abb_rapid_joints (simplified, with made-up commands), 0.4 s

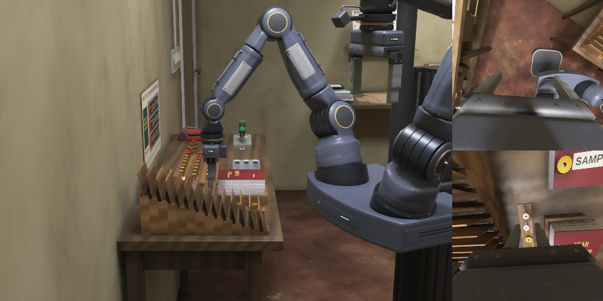R joints -5 28 -22 110 -10 38 17, 423 -292 91, 3 5 -100, -40 -91 -5, 30. L joints 19 -11 18 84 -17 105 -6, 304 327 443, 0 0 -100, 0 -100 0, 110. Torso joints 567. Base. Camera 981 1258 619, -35 -90 -25, -93 37 -1
T_ROB_R: MoveAbsJ [-5.4,27.7,-22.5,110.3,-10.1,38.3,16.8], v10, fine, tool0;
T_ROB_R: g_MoveTo 29.7;
T_ROB_L: MoveAbsJ [18.9,-10.6,18.1,84.2,-17.4,104.8,-5.7], v10, fine, tool0;
T_ROB_L: g_MoveTo 110.0;
Set_torso [567.5];
Set_base [0.0,0.0,0.0];

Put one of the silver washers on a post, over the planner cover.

T_ROB_R: MoveAbsJ [-6.4,35.2,-23.7,109.1,-11.2,33.7,19.4], v100, fine, tool0;
T_ROB_L: MoveAbsJ [18.9,-10.7,18.1,84.2,-17.3,104.9,-5.8], v10, fine, tool0;
Set_base [0.0,0.1,0.0];
